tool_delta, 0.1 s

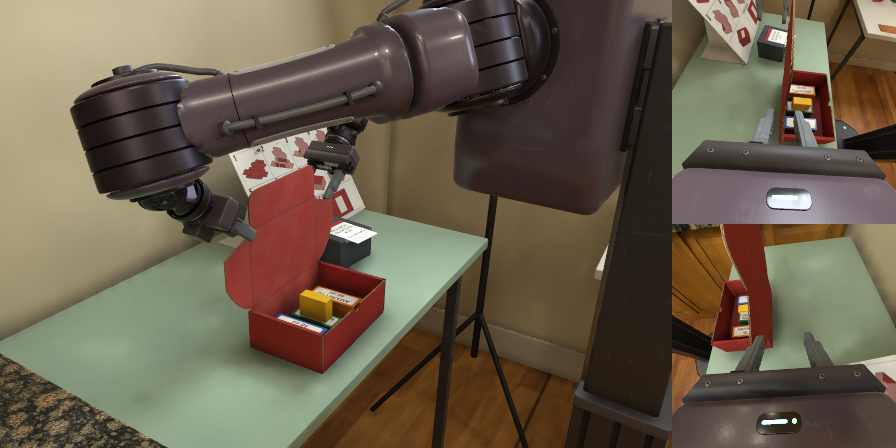R -40 432 1198, -38 64 -67, -86 2 51, 56. L -155 398 909, 41 64 65, 86 -3 -51, 28. Base. Camera 632, 1 39 92, 100 -1 0

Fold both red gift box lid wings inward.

R497501521500500500500 L500500534501500500496 B500500500
